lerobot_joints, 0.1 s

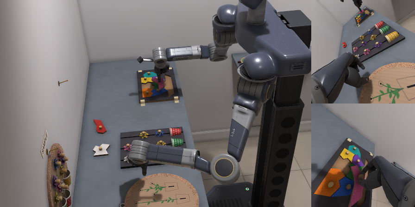R joints 88 45 -89 94 9 -99 98, 368 -503 857, 1 0 -100, -14 -99 0, 4, tips 15 32 124, 16 57 126, 7 44 65, -10 42 57, -22 41 52. L joints 50 54 -81 74 87 -71 -68, 493 167 860, 0 0 -100, -12 99 0, 13, tips 15 -27 124, 15 -67 125, 6 -44 74, -10 -40 66, -21 -39 60. Torso joints 625. Base. Camera 459 1265 1992, -3 -80 -59, -99 8 -6
{"right_j1.pos": 87.8, "right_j2.pos": 45.5, "right_j3.pos": -89.4, "right_j4.pos": 93.8, "right_j5.pos": 8.8, "right_j6.pos": -99.4, "right_j7.pos": 98.5, "right_grip.pos": 4, "right_thumb_x.pos": 15.0, "right_thumb_y.pos": 32.0, "right_thumb_z.pos": 124.3, "right_index_x.pos": 15.9, "right_index_y.pos": 57.2, "right_index_z.pos": 125.6, "right_middle_x.pos": 6.8, "right_middle_y.pos": 44.3, "right_middle_z.pos": 64.7, "right_ring_x.pos": -10.4, "right_ring_y.pos": 42.4, "right_ring_z.pos": 57.2, "right_little_x.pos": -21.8, "right_little_y.pos": 41.4, "right_little_z.pos": 52.0, "left_j1.pos": 50.1, "left_j2.pos": 54.5, "left_j3.pos": -81.2, "left_j4.pos": 74.0, "left_j5.pos": 87.5, "left_j6.pos": -71.3, "left_j7.pos": -67.6, "left_grip.pos": 14, "left_thumb_x.pos": 15.0, "left_thumb_y.pos": -27.3, "left_thumb_z.pos": 124.4, "left_index_x.pos": 14.9, "left_index_y.pos": -66.9, "left_index_z.pos": 125.2, "left_middle_x.pos": 6.3, "left_middle_y.pos": -43.7, "left_middle_z.pos": 73.9, "left_ring_x.pos": -10.1, "left_ring_y.pos": -40.1, "left_ring_z.pos": 66.0, "left_little_x.pos": -21.1, "left_little_y.pos": -39.4, "left_little_z.pos": 59.6, "t1.pos": 624.6, "forward.pos": 0.0, "left.pos": 0.0, "turn_left.pos": 0.0}

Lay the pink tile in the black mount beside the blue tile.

{"right_j1.pos": 100.1, "right_j2.pos": 42.7, "right_j3.pos": -97.9, "right_j4.pos": 100.2, "right_j5.pos": 5.9, "right_j6.pos": -98.1, "right_j7.pos": 97.7, "right_grip.pos": 0, "right_thumb_x.pos": 16.2, "right_thumb_y.pos": 39.8, "right_thumb_z.pos": 122.3, "right_index_x.pos": 16.9, "right_index_y.pos": 50.2, "right_index_z.pos": 123.6, "right_middle_x.pos": 6.8, "right_middle_y.pos": 45.0, "right_middle_z.pos": 63.9, "right_ring_x.pos": -10.6, "right_ring_y.pos": 42.7, "right_ring_z.pos": 57.1, "right_little_x.pos": -21.4, "right_little_y.pos": 41.4, "right_little_z.pos": 51.9, "left_j1.pos": 49.9, "left_j2.pos": 54.5, "left_j3.pos": -81.2, "left_j4.pos": 73.8, "left_j5.pos": 87.5, "left_j6.pos": -71.3, "left_j7.pos": -67.6, "left_grip.pos": 13, "left_thumb_x.pos": 14.8, "left_thumb_y.pos": -27.6, "left_thumb_z.pos": 124.4, "left_index_x.pos": 14.8, "left_index_y.pos": -66.9, "left_index_z.pos": 125.6, "left_middle_x.pos": 6.4, "left_middle_y.pos": -43.7, "left_middle_z.pos": 73.8, "left_ring_x.pos": -10.1, "left_ring_y.pos": -40.0, "left_ring_z.pos": 66.0, "left_little_x.pos": -20.7, "left_little_y.pos": -39.4, "left_little_z.pos": 59.8, "t1.pos": 624.4, "forward.pos": 0.0, "left.pos": 0.0, "turn_left.pos": 0.0}
